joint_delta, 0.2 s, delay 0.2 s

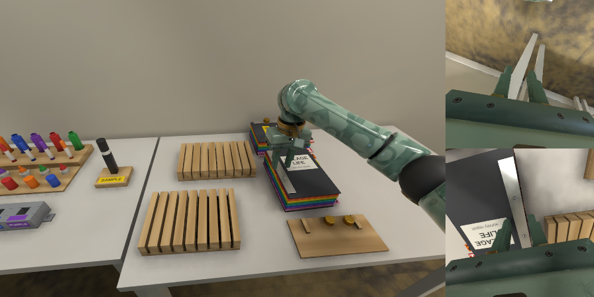R joints 78 40 -58 83 120 -133 88, 565 -286 944, 0 0 -100, 6 100 0, 31. L joints -16 6 -13 119 38 -95 39, 294 149 662, 19 -22 -96, 8 97 -21, 28. Torso joints 288. Base. Head -12 37. Camera 171 -19 1337, 78 -17 -61, -21 -98 0

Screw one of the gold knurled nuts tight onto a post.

R521538500554570455426503 B500500500
